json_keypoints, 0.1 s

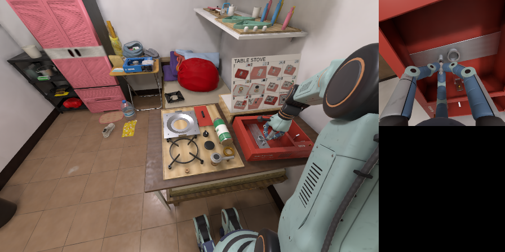R 362 -294 82, 0 1 -100, 61 -79 -1, 6, tips 0 -13 146, 9 5 146, -10 5 146. Base. Camera 58 194 610, 65 -14 -74, -21 -98 0
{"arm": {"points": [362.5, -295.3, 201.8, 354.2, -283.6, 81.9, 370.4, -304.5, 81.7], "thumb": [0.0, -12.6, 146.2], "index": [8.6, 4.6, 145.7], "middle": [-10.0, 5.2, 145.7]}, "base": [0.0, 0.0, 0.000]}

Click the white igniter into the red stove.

{"arm": {"points": [361.1, -296.9, 198.8, 349.3, -279.4, 79.1, 373.0, -310.1, 78.5], "thumb": [0.0, 13.4, 128.3], "index": [-17.4, -13.4, 123.7], "middle": [16.0, -13.8, 122.7]}, "base": [-0.2, 0.0, 0.000]}
